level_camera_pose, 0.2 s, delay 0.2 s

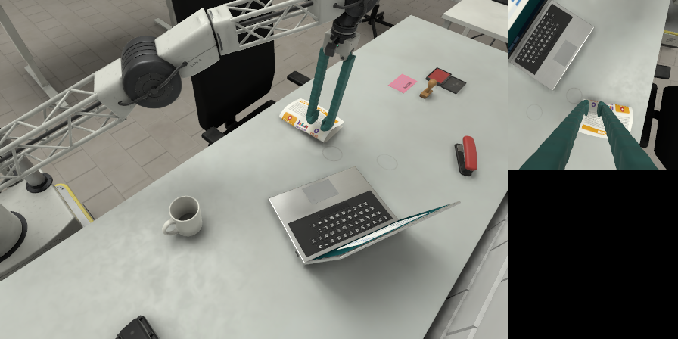R 252 694 754, 2 100 0, -77 1 64, 28. Camera 1535, 3 79 61, 100 -4 0
R563673438502600500423501564028

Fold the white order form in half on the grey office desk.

R563683438500600500425500566028
